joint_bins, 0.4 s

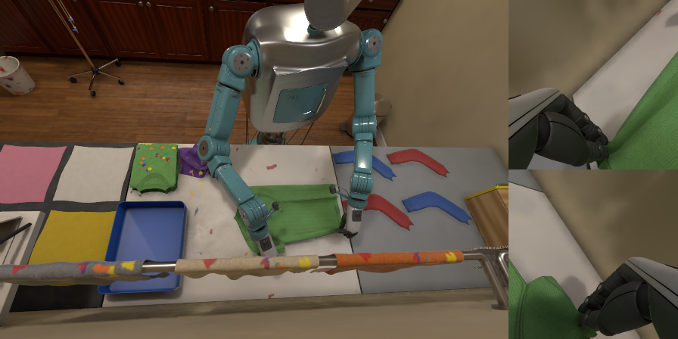R joints 44 29 -25 80 32 -66 10, 627 -284 57, 4 0 -100, 99 13 4, 0, tips 14 40 125, 22 50 126, 4 48 125. L joints 50 4 -42 70 12 -61 26, 630 38 31, 10 -2 -100, -96 26 -10, 0, tips 14 -38 126, 22 -51 126, 5 -51 126. Torso joints 300. Base. Camera 685 -422 905, -41 21 -89, 29 95 9

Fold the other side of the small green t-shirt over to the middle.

114 135 134 169 115 109 156 0 128 128 128 128 128 128 128 128 128 117 136 128 151 117 131 135 1 128 128 128 128 128 128 128 128 128 128 128 128 128
